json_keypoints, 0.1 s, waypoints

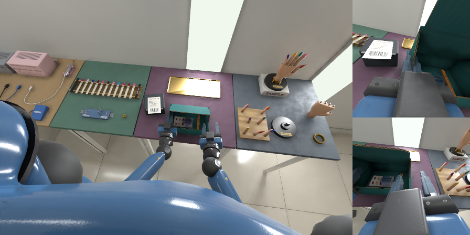R 465 -70 174, 94 8 -33, 17 -95 28, 48. L 520 149 102, 98 11 -14, 12 -99 2, 6. Base. Camera 94 15 883, 47 11 -88, 23 -97 0
{"right": {"points": [351.6, -79.5, 212.8, 458.6, -37.7, 164.2, 470.6, -102.3, 183.0]}, "left": {"points": [401.6, 135.5, 118.5, 521.1, 136.2, 101.9, 518.0, 162.1, 101.4]}, "base": [0.0, 0.0, 0.000]}

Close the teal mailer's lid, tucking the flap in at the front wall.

{"right": {"points": [356.3, -75.0, 273.1, 450.3, -38.3, 199.8, 472.5, -94.2, 232.1]}, "left": {"points": [402.1, 135.4, 120.1, 521.4, 138.1, 102.8, 518.5, 161.4, 102.5]}, "base": [0.0, -0.3, 0.000]}
